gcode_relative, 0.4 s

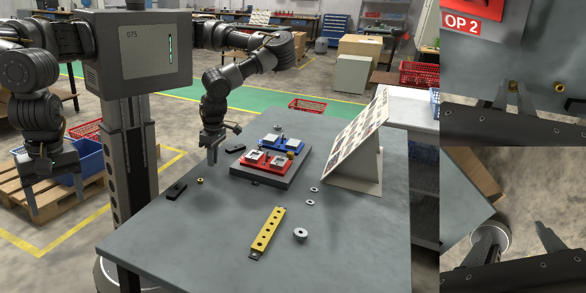R 459 -431 1001, 1 0 -100, -5 -100 0, 80. L 361 90 887, 0 0 -100, 37 -93 0, 16. Base. Camera 1114 -541 1422, -68 59 -44, 65 76 3

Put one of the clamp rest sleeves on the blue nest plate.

T2 G91 G1 X13.4 Y71.9 Z34.7 A0.0 B0.0 C0.0 S0.0
